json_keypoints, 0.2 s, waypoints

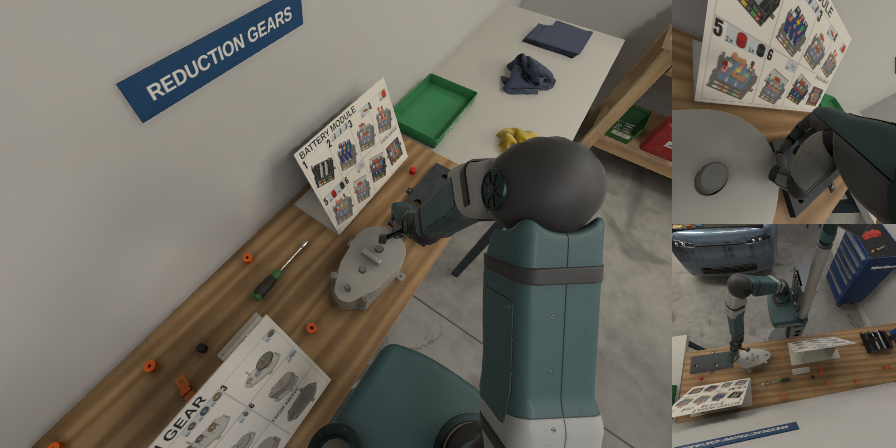R 450 354 75, 1 1 -100, 76 65 2, 0, tips 19 34 106, 19 55 109, 7 44 72. Base. Head 38 59. Camera -7 215 841, 40 32 -86, 62 -79 0
{"arm": {"points": [447.9, 351.9, 194.8, 441.9, 347.0, 74.7, 457.5, 360.3, 75.1], "thumb": [18.7, 34.2, 106.4], "index": [18.8, 55.0, 108.6], "middle": [6.6, 44.4, 71.9]}, "base": [0.0, 0.0, 0.000], "head": [0.667, 1.031]}

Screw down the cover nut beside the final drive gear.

{"arm": {"points": [447.9, 351.7, 194.1, 440.9, 346.1, 73.9, 458.4, 361.0, 74.4], "thumb": [10.6, 33.8, 105.5], "index": [26.4, 57.5, 107.8], "middle": [6.6, 44.3, 71.9]}, "base": [0.7, 0.0, 0.000]}
